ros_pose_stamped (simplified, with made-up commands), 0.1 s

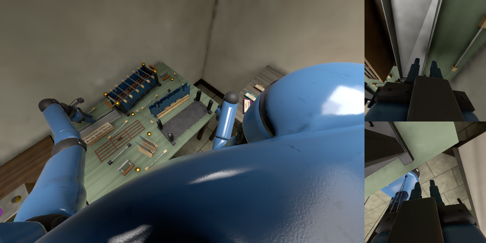R 325 -421 27, 0 0 -100, 0 -100 0, 24. L 668 365 53, 7 -25 -97, 96 29 0, 30. Base. Camera 86 -26 770, 39 -18 -90, -42 -91 0
right_pose: {position: {x: 0.3254, y: -0.4215, z: 0.0269}, orientation: {x: -1.000, y: 0.000, z: 0.000, w: 0.002}}
right_gripper: {position: 0.0245}
left_pose: {position: {x: 0.6678, y: 0.3654, z: 0.0527}, orientation: {x: 0.592, y: 0.796, z: -0.079, w: 0.103}}
left_gripper: {position: 0.0300}
base: {forward: 0.0000, left: 0.0000, turn_left: 0.000}

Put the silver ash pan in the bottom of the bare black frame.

right_pose: {position: {x: 0.3255, y: -0.4214, z: 0.0266}, orientation: {x: -1.000, y: 0.000, z: 0.001, w: 0.001}}
left_pose: {position: {x: 0.6680, y: 0.3654, z: 0.0284}, orientation: {x: 0.592, y: 0.795, z: -0.079, w: 0.103}}
base: {forward: 0.0001, left: 0.0001, turn_left: 0.000}
